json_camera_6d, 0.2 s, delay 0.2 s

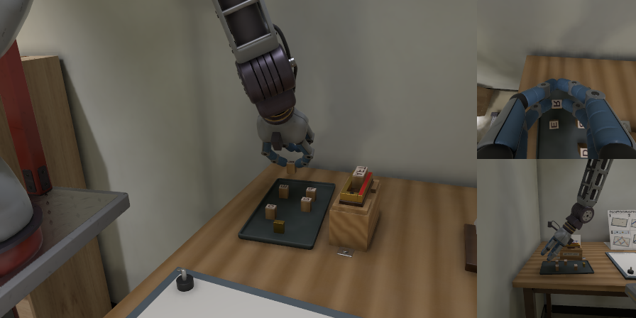R 112 -10 826, 28 49 83, 93 7 -36, 0, tips 18 -5 147, 18 8 146, -18 15 146, -18 -15 147. Base. Camera 1148, -6 -93 -35
{"arm": {"position": [0.112, -0.010, 0.826], "rotation": [0.235, -0.869, 0.435, 0.931, 0.072, -0.359], "gripper": 0.000, "thumb": [0.018, -0.005, 0.147], "index": [0.018, 0.008, 0.146], "middle": [-0.018, 0.015, 0.146], "ring": [-0.018, -0.015, 0.147]}, "base": [0.000, 0.000, 0.000]}

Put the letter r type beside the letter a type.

{"arm": {"position": [0.138, -0.046, 0.745], "rotation": [0.215, -0.871, 0.443, 0.911, 0.016, -0.411], "gripper": 0.000, "thumb": [0.018, -0.001, 0.145], "index": [0.018, 0.004, 0.144], "middle": [-0.018, 0.010, 0.145], "ring": [-0.018, -0.010, 0.145]}, "base": [0.000, 0.000, 0.000]}
